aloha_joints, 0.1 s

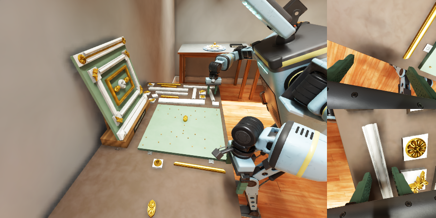R joints 75 73 -68 129 70 -84 -44, 361 -330 31, 0 0 -100, 99 16 0, 43. L joints 135 103 -117 132 -98 87 -138, 299 452 97, 0 0 -100, 19 -98 0, 110. Torso joints 421. Base. Camera 441 850 623, 22 -81 -54, -97 -24 -5
[2.353, 1.790, -2.043, 2.305, -1.716, 1.521, -2.409, 1.00, 1.312, 1.274, -1.195, 2.249, 1.230, -1.462, -0.775, 0.39, 0.421, 0.000, 0.000, 0.000]

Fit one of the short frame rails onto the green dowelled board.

[2.353, 1.790, -2.042, 2.306, -1.715, 1.523, -2.409, 1.00, 1.350, 1.276, -1.252, 2.244, 1.225, -1.439, -0.771, 0.39, 0.420, 0.000, 0.000, 0.000]
